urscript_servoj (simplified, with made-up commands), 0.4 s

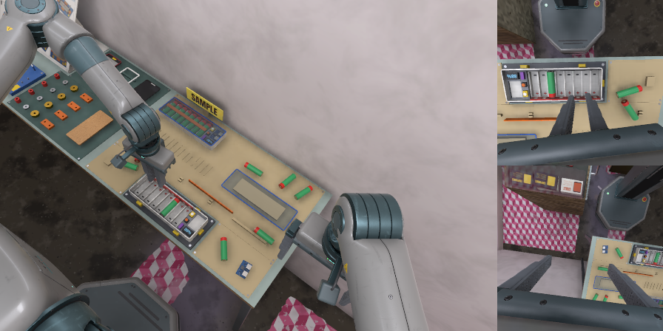R joints -11 116 28 120 -60 90 -141, 420 -432 303, 0 0 -100, 0 100 0, 128. L joints 102 24 -109 124 -90 72 -74, 459 59 63, 0 0 -100, -12 99 -1, 25. Torso joints 683. Base. Camera 174 -385 949, 47 25 -84, 60 -80 9
right: servoj([-0.1857, 2.0180, 0.4888, 2.0922, -1.0536, 1.5767, -2.4662])
right: rq_move(0)
left: servoj([1.7731, 0.4133, -1.9052, 2.1648, -1.5644, 1.2546, -1.2963])
left: rq_move(205)
set_torso([0.683])
set_base([0.000, 0.000, 0.0000])

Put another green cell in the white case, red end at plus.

right: servoj([-0.1854, 2.0157, 0.4870, 2.0919, -1.0559, 1.5777, -2.4675])
left: servoj([1.7906, 0.6635, -1.9618, 2.1377, -1.5602, 1.2672, -1.1127])
left: rq_move(201)
